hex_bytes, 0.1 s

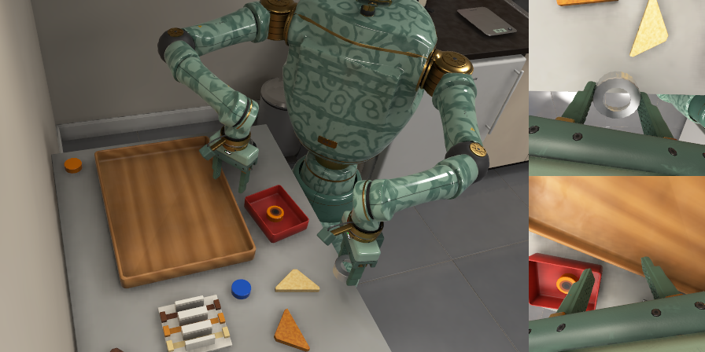R 24 940 938, -2 100 -3, -84 0 54, 66. L 286 913 681, -1 100 0, -15 0 99, 58. Base. Camera 1891, 8 70 71, 99 -12 0

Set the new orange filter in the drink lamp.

8779238077F683F88C667800800800800800800AEA800800800
